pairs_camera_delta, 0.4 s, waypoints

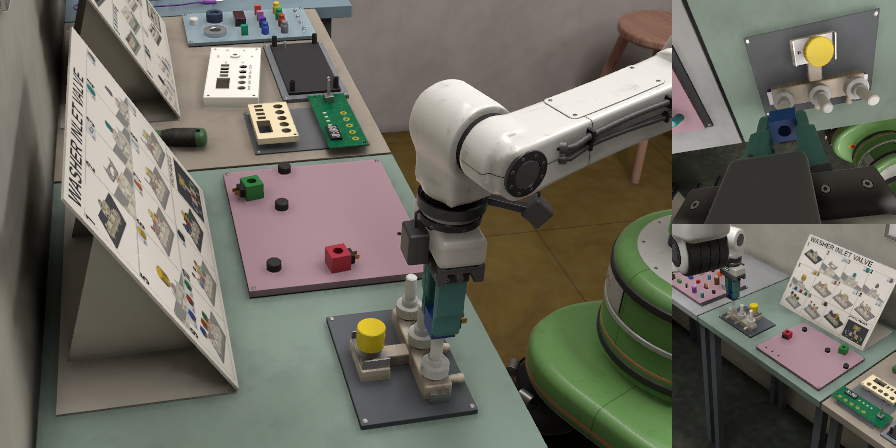R 112 95 1023, -2 84 55, -20 -54 82, 28. Base. Camera 744, 2 -84 -55

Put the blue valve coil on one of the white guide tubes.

position x=+0 y=+2 z=+1 rotation rx=+0.0 ry=-0.2 rz=-0.1 grip=-28 | base forward=+0 left=+0 turn_left=+0.0
